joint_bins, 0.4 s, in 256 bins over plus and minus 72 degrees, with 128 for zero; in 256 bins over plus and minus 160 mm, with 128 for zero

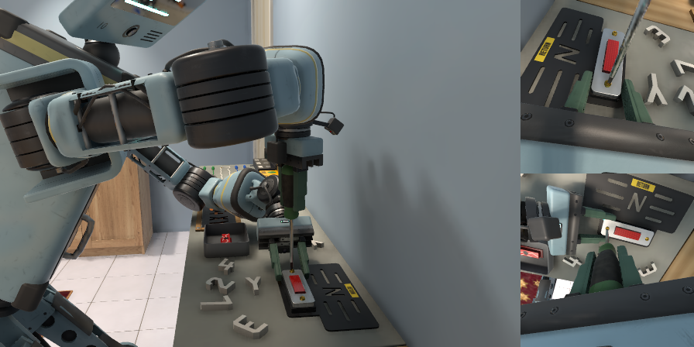R joints -47 130 84 116 -80 89 -135, 457 -217 161, 1 2 -100, 35 -94 -1, 29. L joints 74 -1 -60 79 -103 54 -45, 458 -214 20, -10 -86 -50, -99 12 -1, 42. Torso joints 377. Base. Camera 235 -927 381, 22 95 -22, 97 -23 -1

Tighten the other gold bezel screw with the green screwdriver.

127 128 127 128 126 126 125 0 128 128 128 128 128 128 128 70 128 128 128 128
